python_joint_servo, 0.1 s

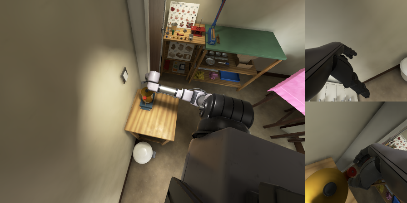R joints -7 38 98 6 -70 61, 431 -549 214, 0 0 -100, 64 -77 0, 45, tips 15 18 124, 23 79 125, 5 77 125, -12 41 61, -27 38 57. L joints -56 0 131 -14 -39 22, 170 295 165, 0 0 -100, -97 -25 0, 96, tips 15 12 123, 26 -105 124, 5 -106 125, -16 -106 122, -40 -102 103. Torso joints 781. Base. Head -67 63. Camera 184 -58 944, 17 -41 -89, -92 -39 0
right.servo_j([-0.118, 0.664, 1.715, 0.105, -1.217, 1.071])
right.gripper.move(0.045)
right.move_thumb(0.015, 0.018, 0.124)
right.move_index(0.023, 0.079, 0.125)
right.move_middle(0.005, 0.077, 0.125)
right.move_ring(-0.012, 0.041, 0.061)
right.move_little(-0.027, 0.038, 0.057)
left.servo_j([-0.980, -0.003, 2.283, -0.238, -0.685, 0.381])
left.gripper.move(0.096)
left.move_thumb(0.015, 0.012, 0.123)
left.move_index(0.026, -0.105, 0.124)
left.move_middle(0.005, -0.106, 0.125)
left.move_ring(-0.016, -0.106, 0.122)
left.move_little(-0.040, -0.102, 0.103)
torso.move(0.781)
base.move(0.000, 0.000, 0.000)
head.move(-1.171, 1.106)

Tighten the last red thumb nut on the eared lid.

right.servo_j([-0.151, 0.705, 1.797, 0.150, -1.240, 1.040])
right.move_thumb(0.015, 0.017, 0.124)
right.move_index(0.023, 0.077, 0.125)
right.move_middle(0.005, 0.076, 0.125)
right.move_ring(-0.012, 0.041, 0.065)
right.move_little(-0.027, 0.038, 0.059)
